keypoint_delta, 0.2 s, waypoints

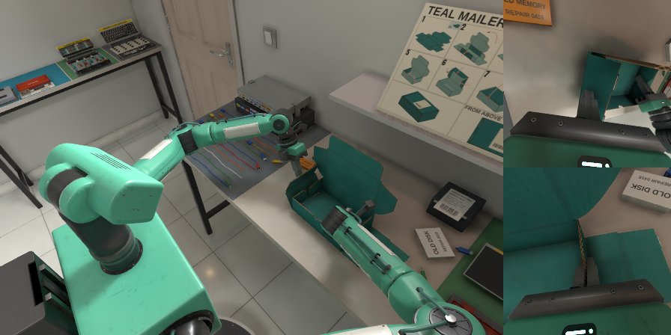R 264 874 571, 48 80 35, 60 0 -80, 3. L 90 793 779, 25 91 -33, 55 -42 -72, 0. Base. Camera 895, -7 69 72, 99 10 0

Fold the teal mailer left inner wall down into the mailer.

R500509501504500495499500502 L503509496522483470478517528 B500500500
